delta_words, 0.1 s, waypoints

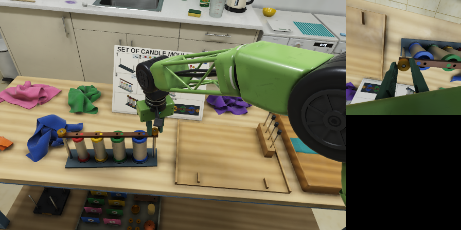R -17 610 558, 0 100 0, -92 0 -40, 29. Base. Camera 760, 5 68 73, 100 -8 0

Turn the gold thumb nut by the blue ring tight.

R right 0 cw 1 close 8 B500500500
